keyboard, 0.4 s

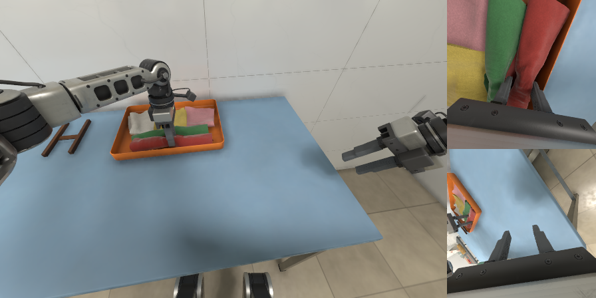R 314 329 246, -54 82 19, 77 57 -28, 46. L -172 410 408, 2 99 -17, 15 -17 -97, 39. Base. Head 0 49. Camera 442, 0 75 66, 100 0 0

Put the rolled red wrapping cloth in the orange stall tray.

L> r7 w1 x1
